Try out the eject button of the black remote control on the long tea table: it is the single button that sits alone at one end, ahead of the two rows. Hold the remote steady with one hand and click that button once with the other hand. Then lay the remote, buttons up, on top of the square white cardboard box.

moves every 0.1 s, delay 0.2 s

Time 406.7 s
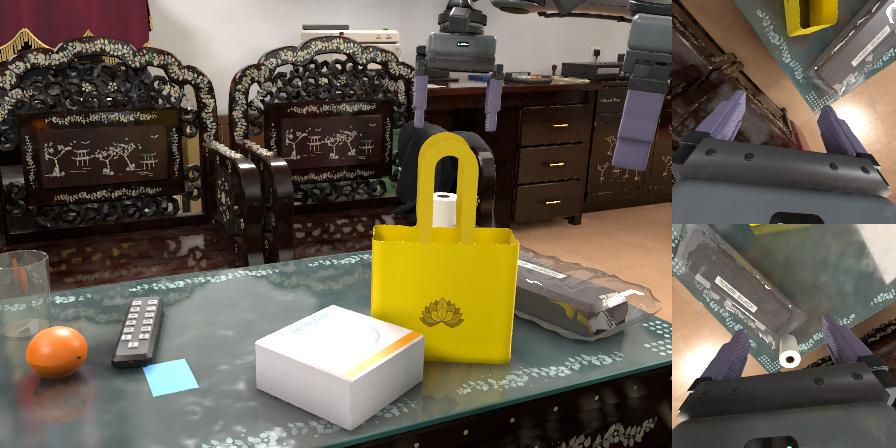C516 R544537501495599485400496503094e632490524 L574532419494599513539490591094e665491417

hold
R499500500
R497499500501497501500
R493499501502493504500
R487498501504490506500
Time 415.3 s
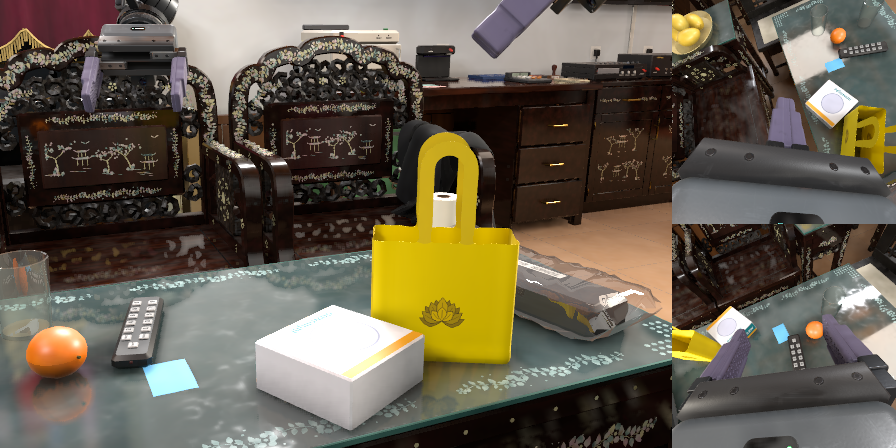C516 R437524459512556418401500485094e487438547 L529502400425563479502534594000e644489459

L496496504e500500498
hold
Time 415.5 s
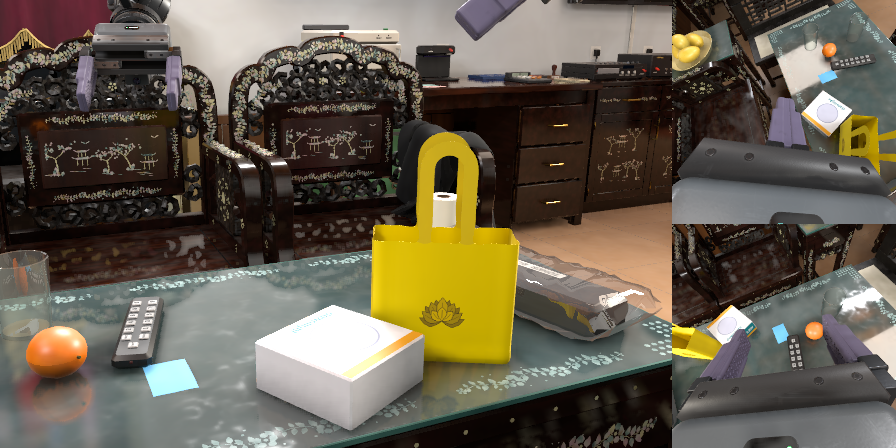C516 R436524460513556418401500484094e487438546 L527500402422560481504534594000e644489457

hold
hold
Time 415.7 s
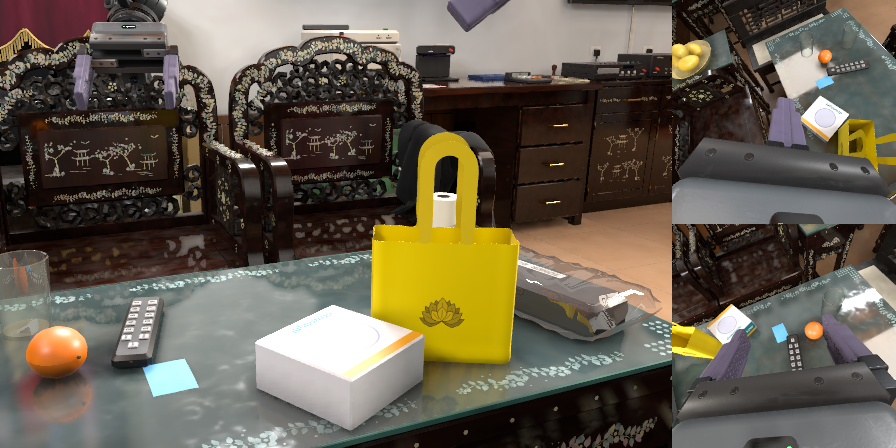C516 R436524460513556418401500484094e487438546 L526500403421559482504535594000e644489457

R500501500 L500501500
R500504500e500504499 L500504500e500504500
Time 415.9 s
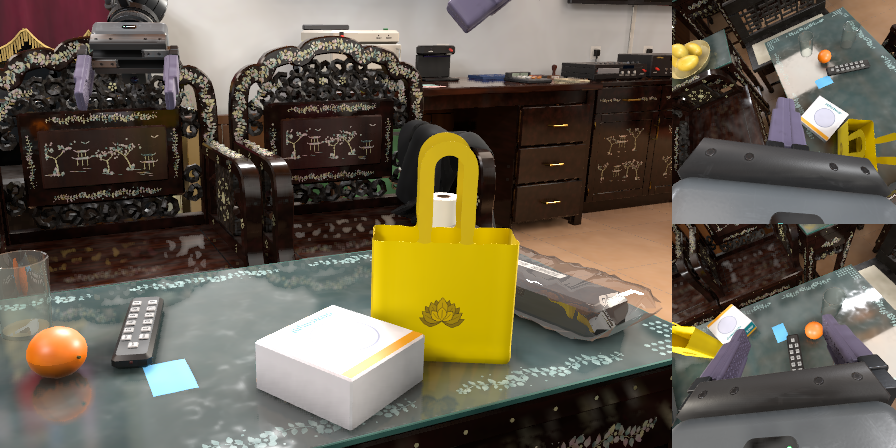C516 R436524460513556418401500484094e487438546 L526500403421559482504535594000e644489457

R500509500e500509499 L500509500e500509500
R501514500e500514499 L500514500e500515500
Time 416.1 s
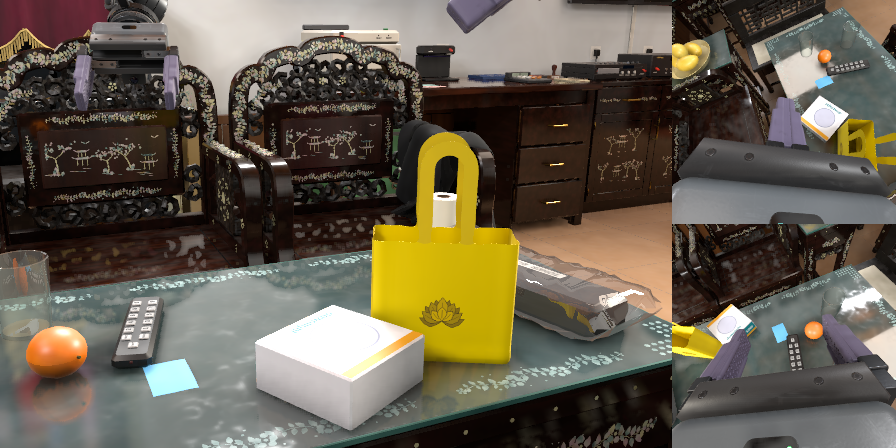C516 R436524460513556418401500484094e487438546 L526501403421559482504534594000e644490458

R501518500e500518499 L500518500500500501500e500518500
R500522500e500521497 L500522500e501520500
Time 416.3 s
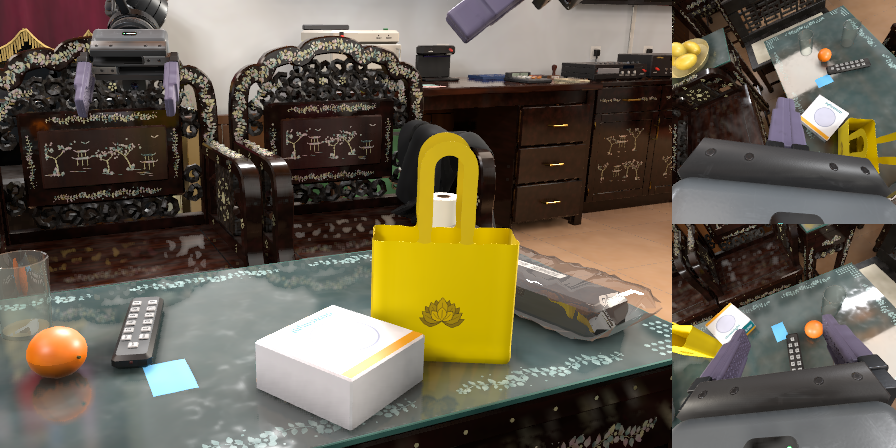C516 R436527460513556418401500484094e487441546 L526504403421559482504534594000e644492458

R500524500e500522496 L500524500e501520500
R500521499e500521497 L500521500e500520500
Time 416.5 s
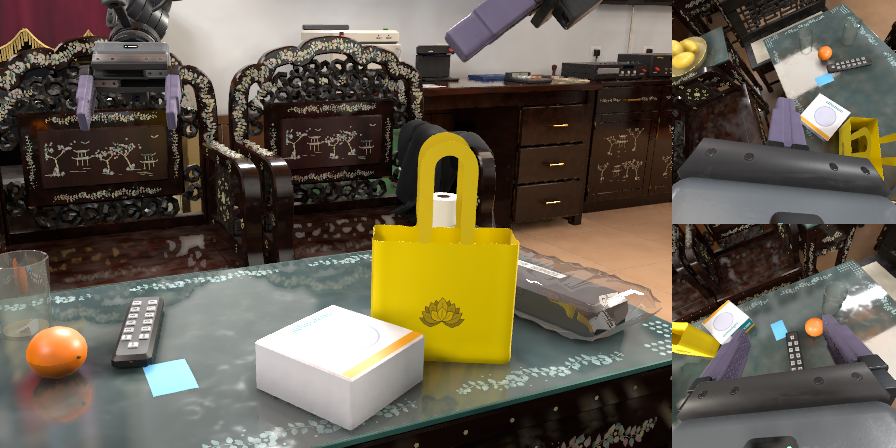C516 R436532460513556418401500484094e487446545 L526509403421558482504534594000e645497458

R500519500e500520499 L500519500e499520500
R500519500e500519500 L500519500e499520500
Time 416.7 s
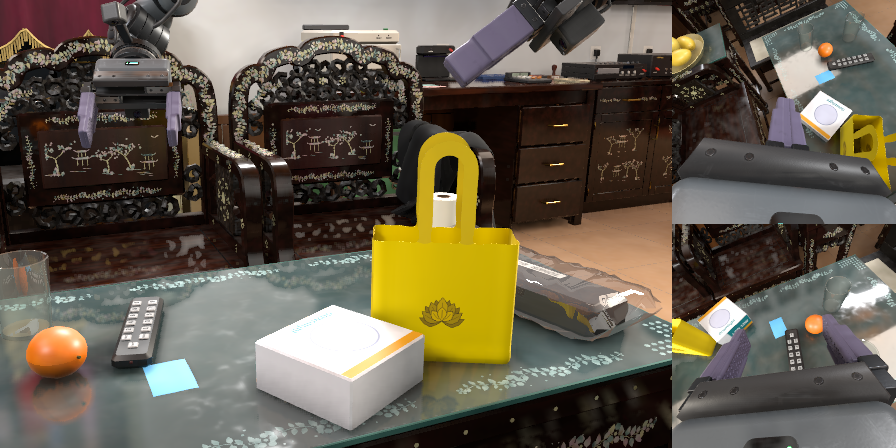C516 R436538460513556418401500484094e487451545 L526515403421558482504535594000e645501458

R500520500e500520499 L500520500e499520500
R500519500e500519499 L500519500e499520500
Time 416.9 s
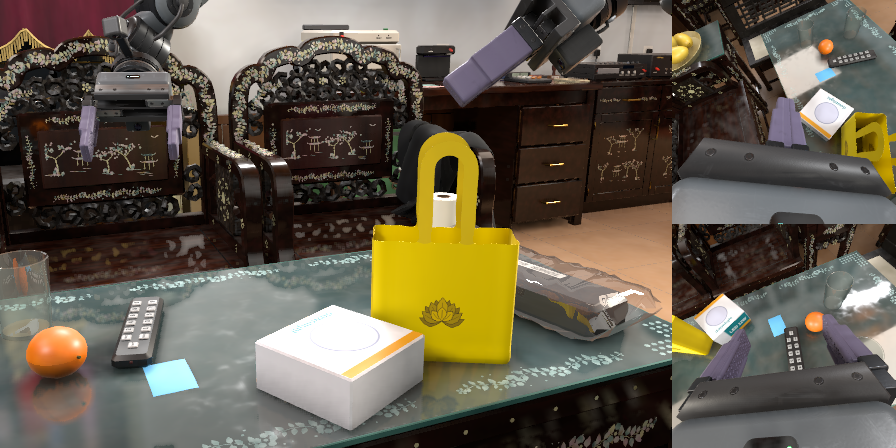C516 R436542460513556418401500484094e487455545 L526518403421558482504534594000e645506458

R500520500e500519499 L500520500e500520500
R500519500e500519499 L500519500e500520499
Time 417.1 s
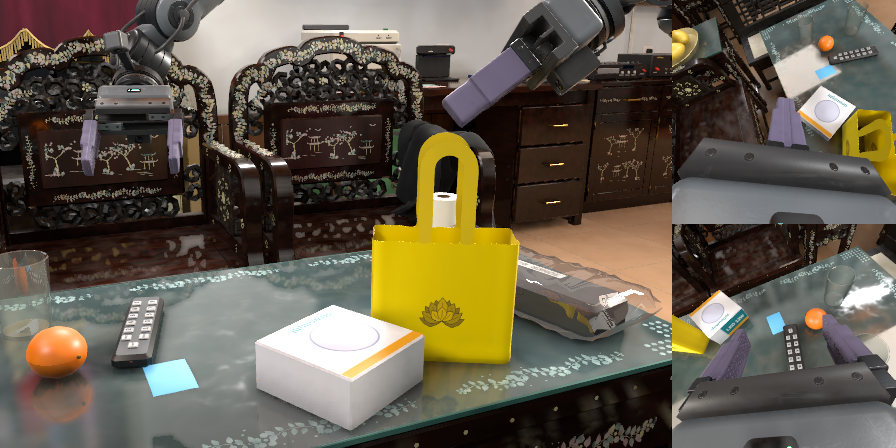C516 R436547460513556418401500484094e487460545 L526523403421558482504534594000e645510458

R500518501e500519500 L500519500e499520499
R500520500e500520499 L500519500e499520500
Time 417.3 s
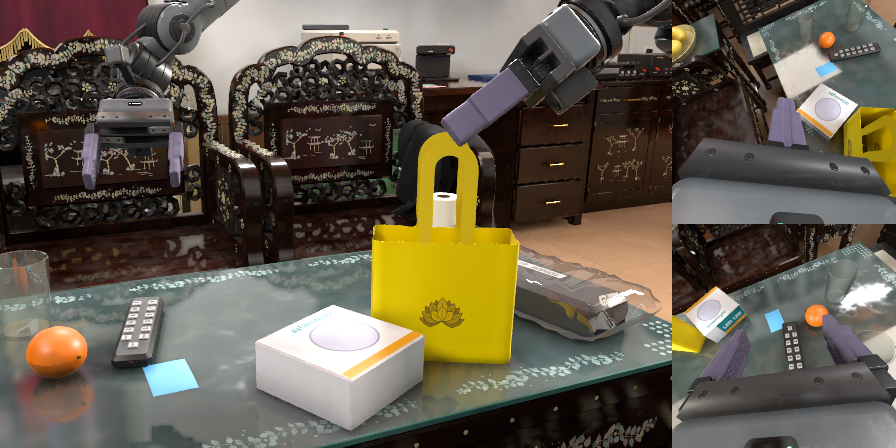C516 R436551460513556418401500484094e487464545 L526527403421558482504534594000e645514458

R500520500e500520499 L500519500e499520500
R500519500e500520499 L500520500e500520500
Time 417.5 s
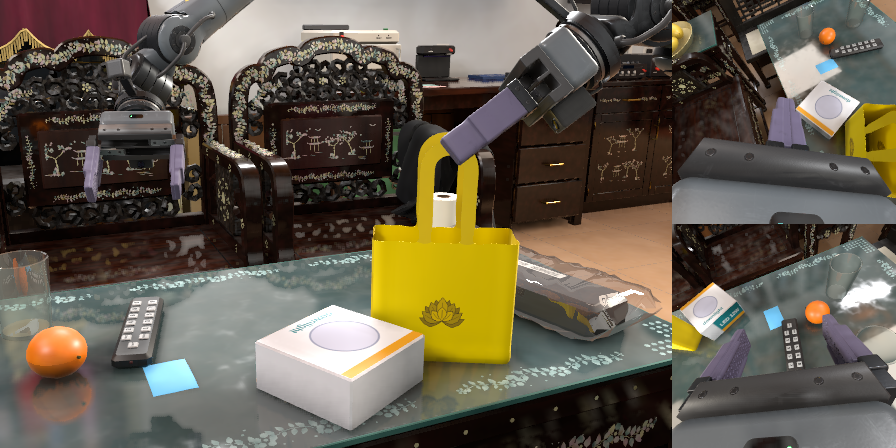C516 R436556460513556418401500484094e487468545 L526532403421558482504534594000e645519458

R500519500e500519500 L500519500e500520500
R500520500e500519499 L500520500e500520500
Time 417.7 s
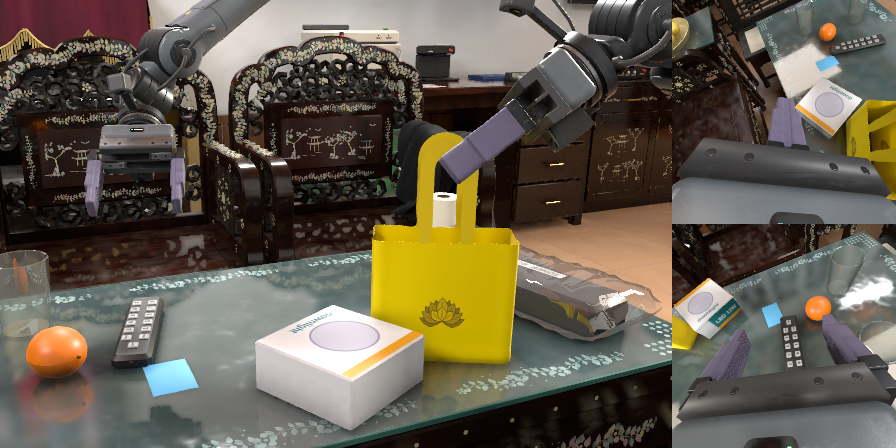C516 R436560460513556418401500484094e487473545 L526537403421558482504535594000e645523458

R500518500e499518500 L500518500e499519500
R500518500e500519500 L500518500e499519500
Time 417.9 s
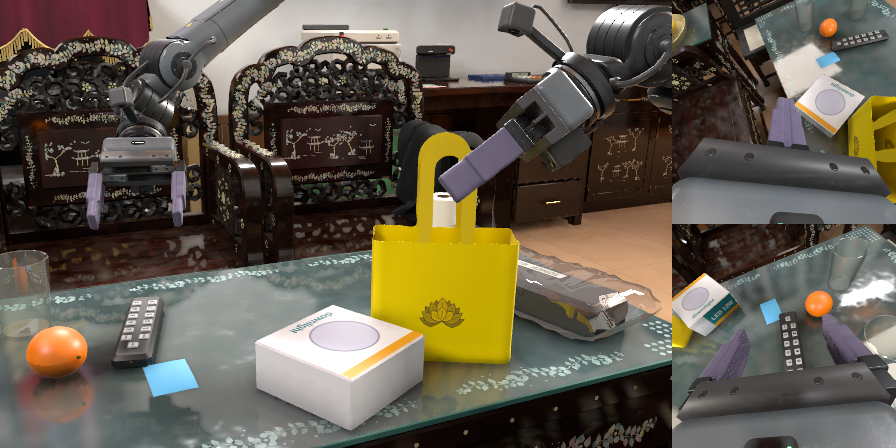C516 R436564460513556418401500484094e487477545 L526540403421558482504535594000e645527458

R500519500e500520499 L500520500e500520500
R500520500e500520499 L500521500e500520500
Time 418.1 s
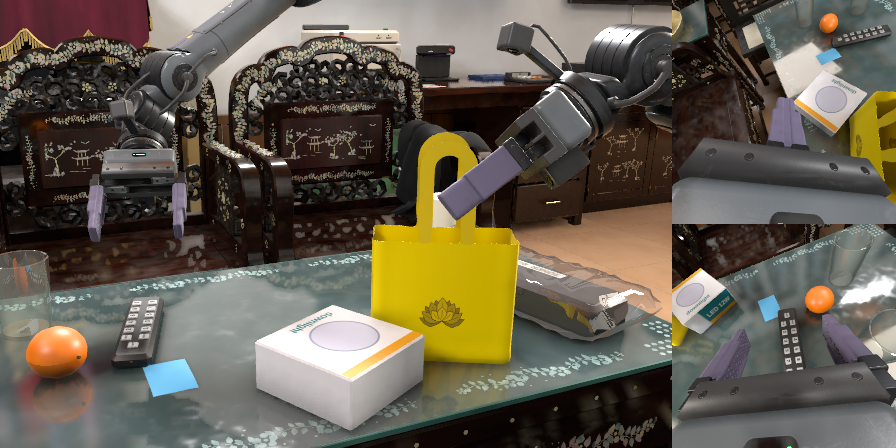C516 R436568460513556418401500484094e487481545 L526544403421558482504534594000e645532458

R500519500e500519499 L501520500e500520500
R500519500e500519500 L500518500e499520500
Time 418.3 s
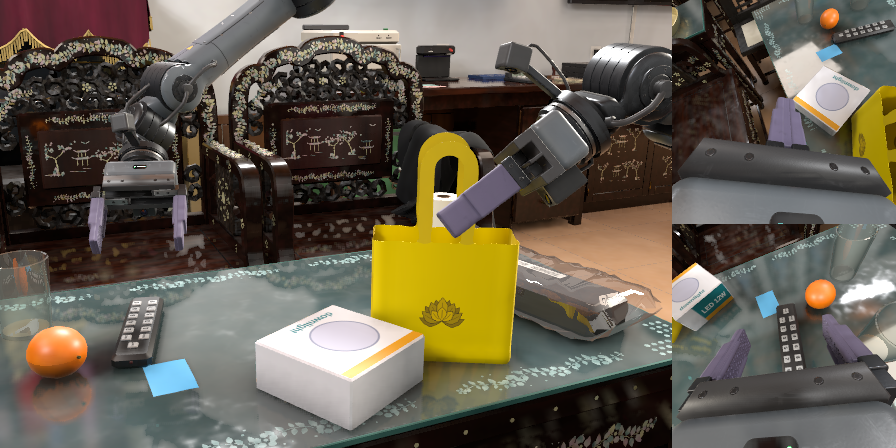C516 R436573460513556418401500484094e487486545 L526550403421558482504535594000e645536458

R500519500e500519500 L500518500e499520499
R500517500e499518501 L500517500e499520499
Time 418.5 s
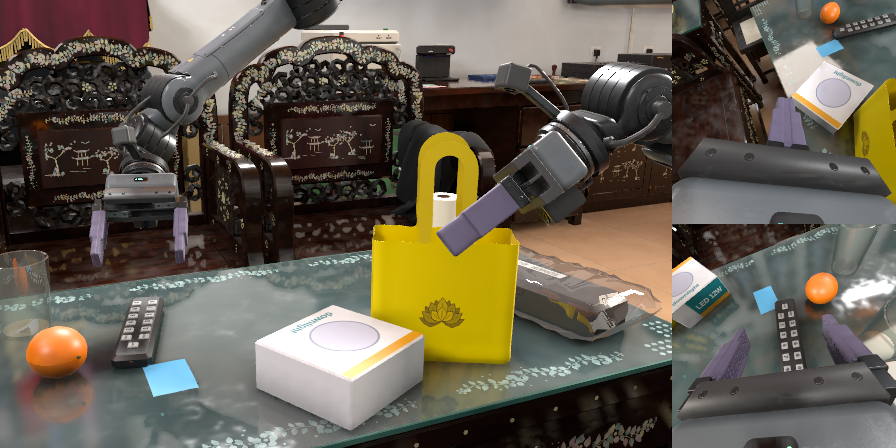C516 R436576460513556418401500484094e487490545 L526553403421559482504534594000e645540458

R500513500e499515503 L500513500e498519499
R500508500e499510502 L500508500e498512500
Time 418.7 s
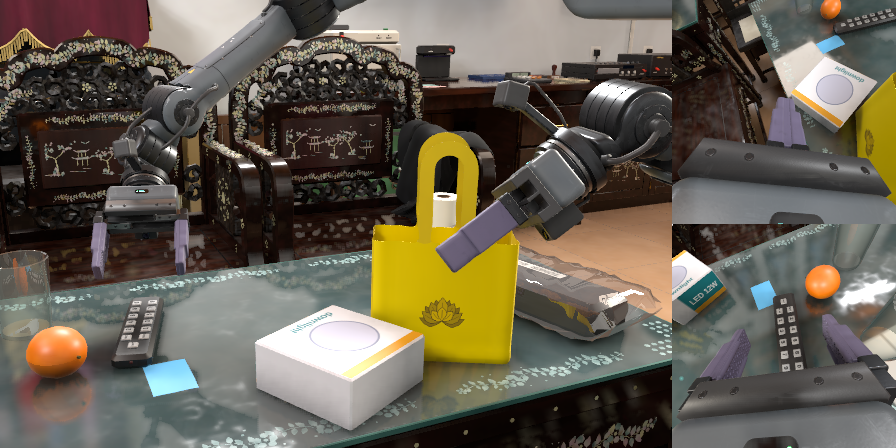C516 R436580460513556418401500484094e487494545 L526557403421559482504534594000e645545458

R500503500 Le499504500
hold
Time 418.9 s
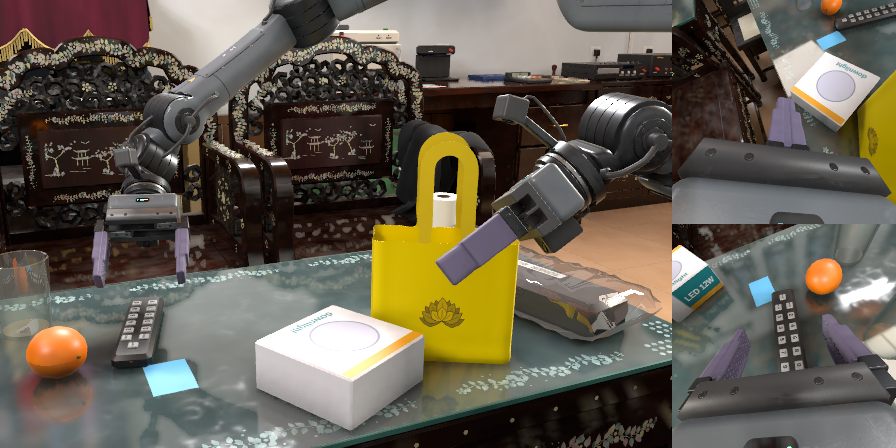C516 R436582460513556418401500484094e487496546 L526558403421559482504534594000e644548458

hold
hold
R501507493500499500500
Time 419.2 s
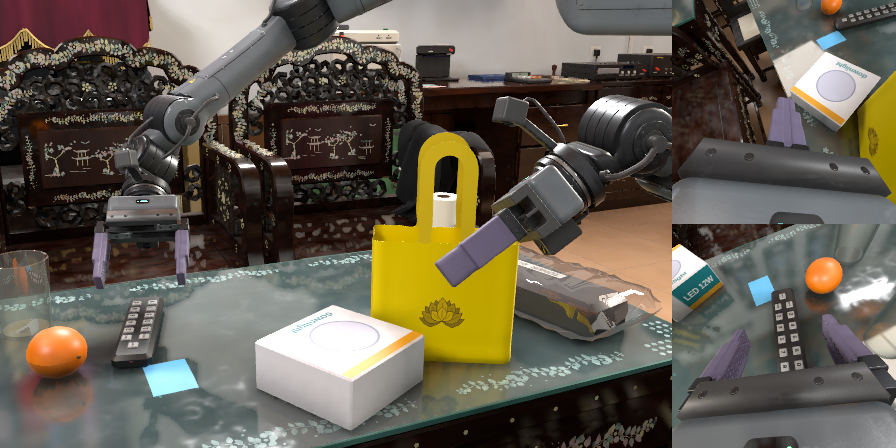C516 R436582460513556418401500484094e487496546 L526558403421558482504534594000e644548458

R502515485500499500472
R504522480
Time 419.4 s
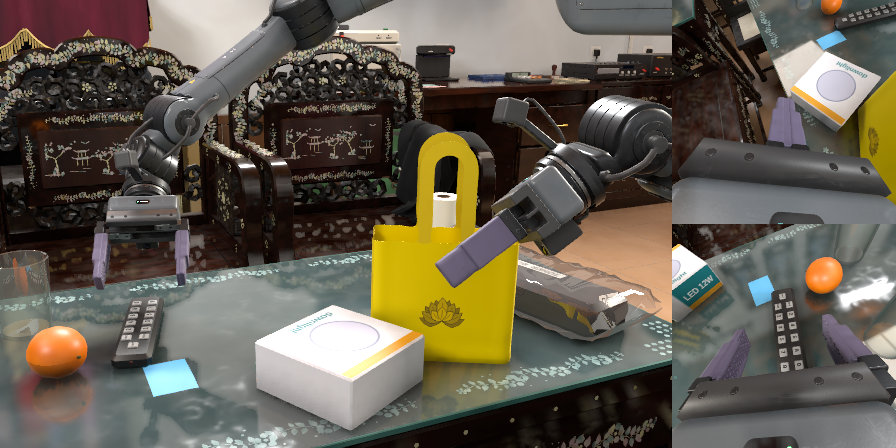C516 R436583459514556418401500483094e487497544 L526559403421558482504534594000e644548458

R503525482
R502522489
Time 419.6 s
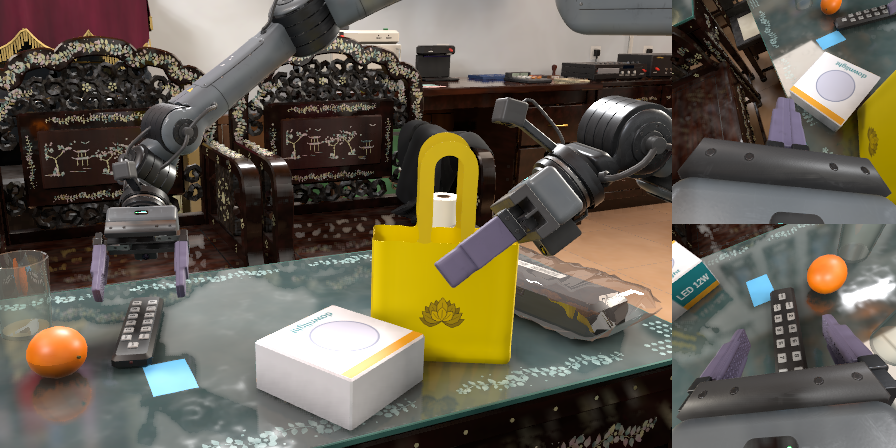C516 R437588454514556418401500483094e487501538 L526559403421558482504535594000e644548458

R500515496501500500500
R499508500
